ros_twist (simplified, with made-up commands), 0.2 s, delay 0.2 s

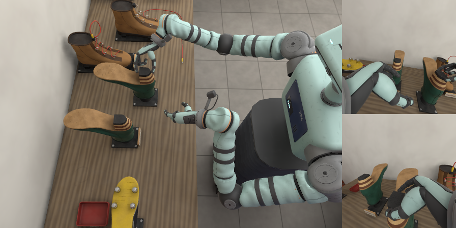R 654 -202 238, 0 78 -62, 100 -1 -1, 33, tips 14 8 104, 13 71 105, 6 36 57. L 531 -20 274, 35 -70 -62, -90 -44 0, 38, tips 12 -4 105, 13 -74 105, 5 -37 63. Camera 542 336 1052, 0 -39 -92, -100 -1 0

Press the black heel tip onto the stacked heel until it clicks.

right_twist: {linear: {x: 0.000, y: 0.000, z: 0.028}, angular: {x: 0.00, y: 0.00, z: 0.00}}
right_gripper: {position: 0.016}
right_thumb: {thumb_x: 0.000, thumb_y: 0.046, thumb_z: 0.000}
right_index: {index_x: 0.000, index_y: -0.047, index_z: 0.000}
right_middle: {middle_x: 0.000, middle_y: -0.001, middle_z: 0.007}
left_twist: {linear: {x: 0.000, y: 0.000, z: 0.000}, angular: {x: 0.00, y: 0.00, z: 0.00}}
left_gripper: {position: 0.039}
left_thumb: {thumb_x: 0.000, thumb_y: 0.000, thumb_z: 0.000}
left_index: {index_x: 0.000, index_y: 0.000, index_z: 0.000}
left_middle: {middle_x: 0.000, middle_y: 0.000, middle_z: 0.000}
